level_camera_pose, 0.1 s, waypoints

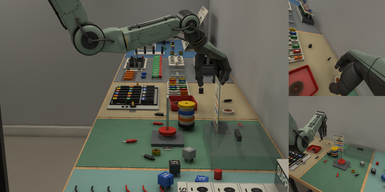R 240 396 1518, 0 100 1, 86 -1 51, 53, tips 19 20 149, 28 92 150, 5 93 150, -16 93 146. Camera 515, 0 29 96, 100 0 0
R560599630500600501586499551053t500500500i500500500m500500500r500500500

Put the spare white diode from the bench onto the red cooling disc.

R565599628501600500593499537052
